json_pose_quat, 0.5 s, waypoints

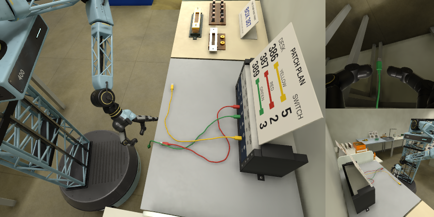R 429 -73 754, 40 -36 -84, 66 75 -1, 28, tips 0 -27 158, 30 125 157, 0 24 160, -30 125 157. Camera 586 -493 1625, -2 55 -83, 99 -11 -9
{"arm": {"position": [0.429, -0.073, 0.754], "rotation": [0.260, 0.338, 0.899, -0.102], "gripper": 0.028, "thumb": [0.000, -0.027, 0.158], "index": [0.030, 0.125, 0.157], "middle": [0.000, 0.024, 0.160], "ring": [-0.030, 0.125, 0.157]}}

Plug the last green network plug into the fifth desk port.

{"arm": {"position": [0.433, -0.076, 0.747], "rotation": [0.261, 0.340, 0.898, -0.101], "gripper": 0.027, "thumb": [0.000, -0.026, 0.158], "middle": [0.000, 0.023, 0.160]}}
